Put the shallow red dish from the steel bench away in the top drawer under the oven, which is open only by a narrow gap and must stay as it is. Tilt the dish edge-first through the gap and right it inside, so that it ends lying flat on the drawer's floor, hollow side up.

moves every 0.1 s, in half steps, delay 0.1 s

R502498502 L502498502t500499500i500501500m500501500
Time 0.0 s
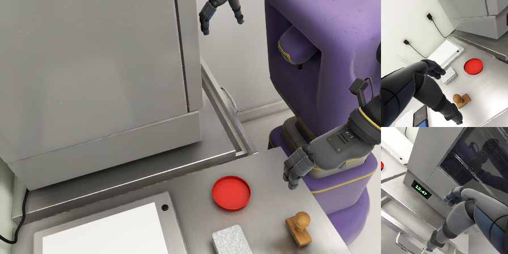C548 R515614449500600500405500469083t517489604i526592607m507592607e507575527 L550627337500600500596500530083t517511604i526408607m507408607e629626321

L495500505498504500500t500489501i500512500m500512500
L486504511496512501500
L472508519493522503500t500485501i500512500m500512500
L462512525491528504500t500487500i500511500m500511500
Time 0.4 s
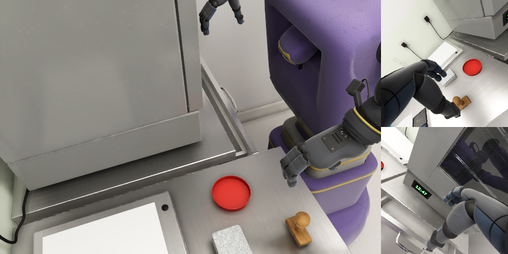C548 R515614449500600500405500469083t517489604i526592607m507592607e507575527 L547628339500600498597500524068t517501605i526418607m507418607e629625321

L458514526489530504500t500489500i500512500m500512500
L458518526489530502500t500495500i500504500m500502500
L460518525489528502500t501485499i500510499m500505500
L463518523491528502500t500496500i500504500m500502500
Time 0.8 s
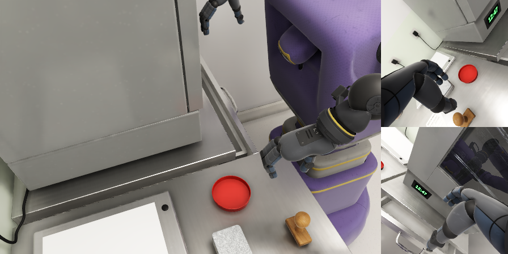C548 R515614449500600500405500469083t517489604i526592607m507592607e507575527 L538632344497600491600503502047t517490606i526428607m507428607e626619319

L467516522491524502500t501487498i500511498m500506499
L472514519493520503500t499505500i500501500m500501500
L481510515496514501500i500499500m500499500
hold
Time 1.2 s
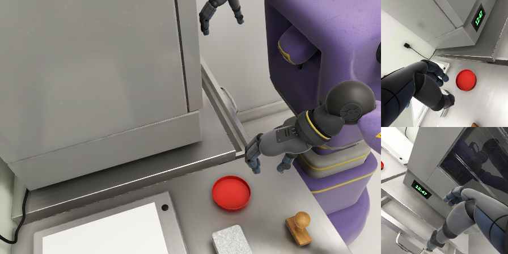C548 R515615449500600500405500469083t517489604i526592607m507592607e507575527 L531636347493599486599505485034t517483605i526434606m507434606e617627320

hold
hold
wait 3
L504494503
hold
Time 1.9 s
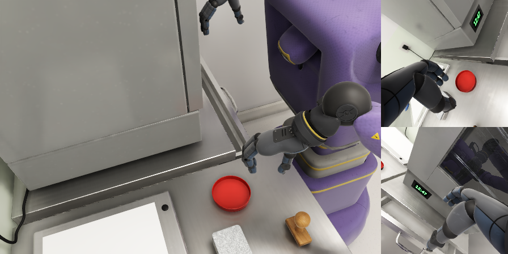C548 R515614449500600500405500469083t517489604i526592607m507592607e507575527 L531636348493599486599504484041t516488605i526431606m507431606e616628320

L504496503
hold
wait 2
L501498504500502500500
L497500505500504500500
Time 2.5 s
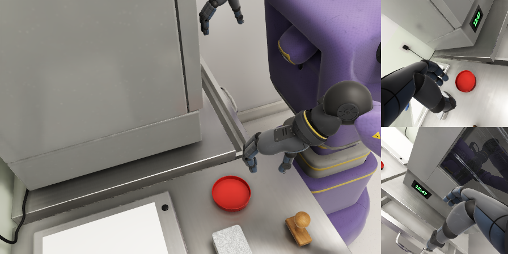C548 R515614449500600500405500469083t517489604i526592607m507592607e507575527 L531636348493599486599504484042t516488605i526431606m507431606e616627320

L492502509500506502500e489502502
L487504512498508502500e488498500
L483508515498512502500e486498499
L478512520498516500500e478496500
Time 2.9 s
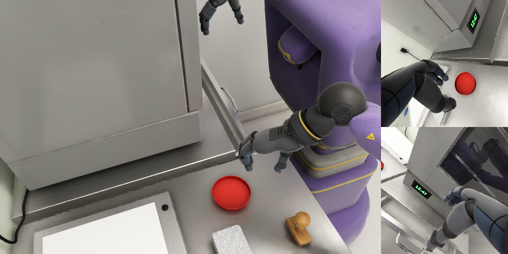C548 R515615449500600500405500469083t517489604i526592607m507592607e507575527 L529637350492599486598505478042t516488605i526431606m507431606e615627320

L475514522498516500500e478496500
L475514524498518502500e478494500
L473516525497520504500e478494500
L472520527497520504500e475492501
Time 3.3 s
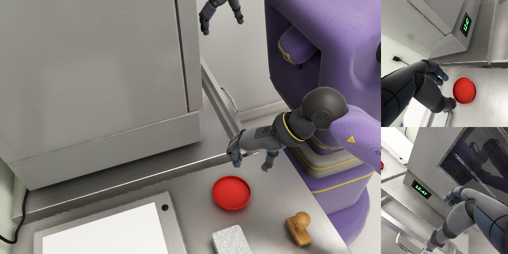C548 R515615449500600500405500469083t517489604i526592607m507592607e507575527 L523641354490598485594505466042t516488605i526431606m507431606e611626320

L470522527496520501500e476488499
L473522525496522501500e473488501
L473524521495522503500e475486501
L474526519493520503500e478482500
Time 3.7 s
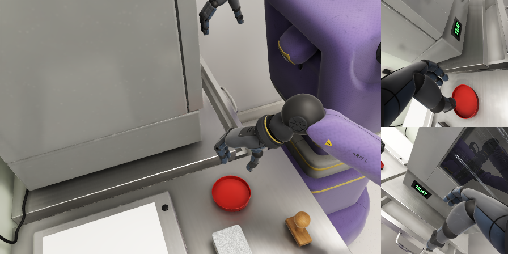C548 R515614449500600500405500469083t517489604i526592607m507592607e507575527 L517646359486598485587505451042t516488605i526431606m507431606e606623320

L476524516491518504500e480484500
L479524512491518504500e482484500
L480524508493516503500e482482500
L483522505493514503500e479480502
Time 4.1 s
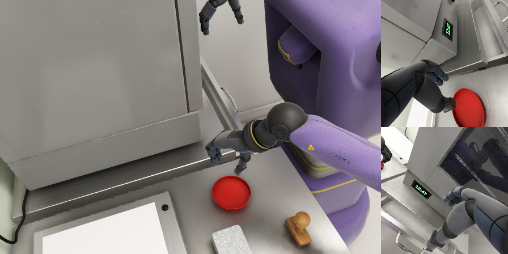C548 R515614449500600500405500469083t517489604i526592607m507592607e507575527 L511652361481596481580504440042t516488605i526431606m507431606e602620320

L485520503491512502500e484482501
L490516500491510502500e485484501
L492514498493508503500e492486500
L493512496496508501500e489488502
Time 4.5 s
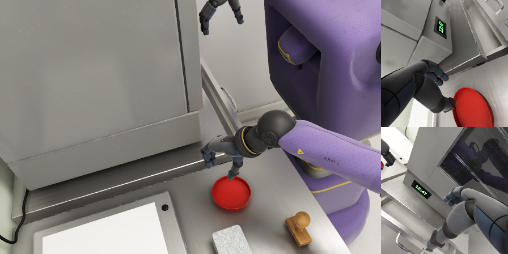C548 R515615449500600500405500469083t517489604i526592607m507592607e507575527 L508657361478595478574501433042t516488605i526431606m507431606e599615320

L495508497496506501500e489490502
L496506499496504501500e489494502
L500502500
hold
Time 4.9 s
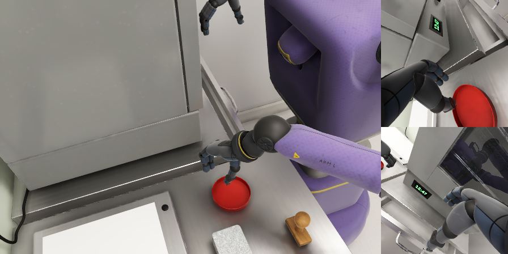C548 R515615449500600500405500469083t517489604i526592607m507592607e507575527 L507660361477594476572500430042t516488605i526431606m507431606e598613320

hold
hold
L502512511t500496500i500504500m500504500
L505528517t500494500i500505500m500505500
L506534513i500505500m500505500
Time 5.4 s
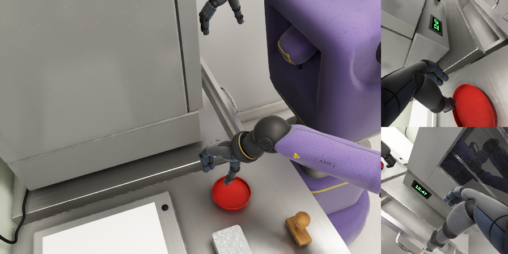C548 R515614449500600500405500469083t517489604i526592607m507592607e508575527 L507660361476594476572500430041t516488605i526432607m507432607e597614320

L503532505498500502500t500496500i500505500m500505500
L502524502t500496500i500505500m500505500
L502514502i500505500m500505500
L500504502t500497500i500505500m500505500
